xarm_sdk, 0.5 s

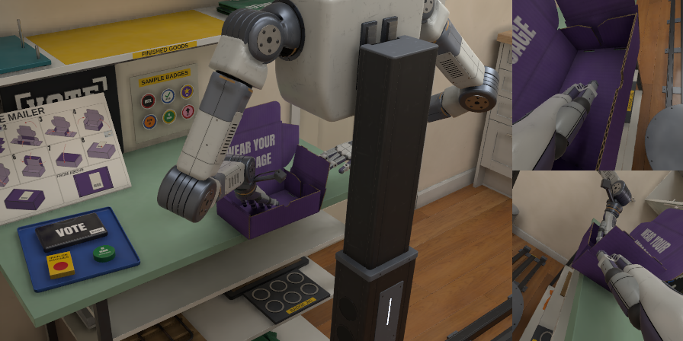R 260 -248 865, 5 33 -94, 10 94 34, 29, tips 56 104 74, 27 143 97, 5 152 105, -18 145 97, -40 123 85. L 246 73 831, -22 6 -97, -65 74 19, 30, tips 55 -104 74, 26 -143 96, 4 -154 101, -17 -144 99, -40 -123 85. Base. Camera -900 934 1766, 71 -53 -47, -59 -80 0
right.set_servo_cartesian([260.3, -247.8, 864.7, 160.4, 1.0, 173.5])
right.set_gripper_position(256)
right.move_thumb(55.9, 103.7, 74.1)
right.move_index(26.8, 143.4, 96.6)
right.move_middle(4.5, 151.6, 104.5)
right.move_ring(-18.0, 144.7, 97.1)
right.move_little(-39.8, 123.0, 85.0)
left.set_servo_cartesian([245.8, 73.1, 831.2, 169.1, -7.2, -137.3])
left.set_gripper_position(265)
left.move_thumb(55.4, -103.8, 74.1)
left.move_index(26.3, -143.4, 96.4)
left.move_middle(4.3, -154.2, 101.2)
left.move_ring(-16.9, -143.8, 99.2)
left.move_little(-39.7, -122.7, 85.2)
base.move(0.0, 0.0, 0.0)

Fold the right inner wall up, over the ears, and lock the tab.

right.set_servo_cartesian([268.1, -240.8, 872.1, 159.6, 0.0, 176.9])
right.set_gripper_position(278)
right.move_thumb(56.6, 104.1, 74.3)
right.move_index(26.7, 143.5, 96.2)
right.move_middle(4.4, 157.6, 94.3)
right.move_ring(-18.1, 145.1, 96.7)
left.set_servo_cartesian([239.4, 79.8, 820.6, 164.1, -7.7, -136.8])
left.set_gripper_position(134)
left.move_thumb(55.4, -103.7, 74.2)
left.move_middle(2.4, -132.2, 119.2)
left.move_ring(-17.8, -145.8, 94.2)
left.move_little(-39.5, -122.1, 85.5)
base.move(0.0, -0.1, 0.0)
